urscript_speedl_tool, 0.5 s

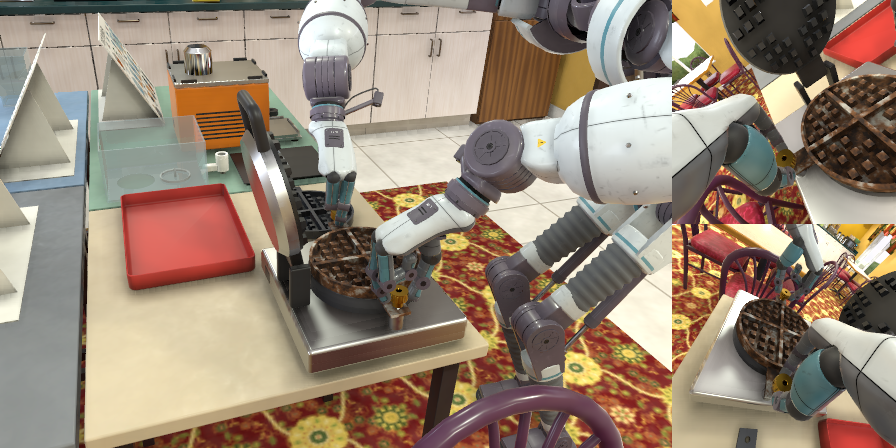R 24 520 949, 0 100 1, 6 1 -100, 12, tips 22 34 153, 23 78 155, 9 55 79. L 116 517 700, -1 100 1, 96 0 28, 12, tips 21 -36 153, 23 -80 154, 9 -56 79. Camera 640, 2 50 87, 100 -4 0

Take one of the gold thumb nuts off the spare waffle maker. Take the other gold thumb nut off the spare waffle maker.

speedl(in_tool([0.000, 0.001, -0.003, 0.00, 0.01, -1.16]), a=5) # right
rq_move(255) # right
set_thumb([0.000, 0.000, 0.000]) # right
set_index([0.000, 0.000, 0.000]) # right
set_middle([0.000, 0.000, 0.000]) # right
speedl(in_tool([0.001, 0.001, 0.001, 0.01, 0.00, -1.14]), a=5) # left
rq_move(255) # left
set_thumb([0.004, -0.002, 0.001]) # left
set_index([0.000, 0.000, 0.000]) # left
set_middle([0.000, 0.000, -0.002]) # left
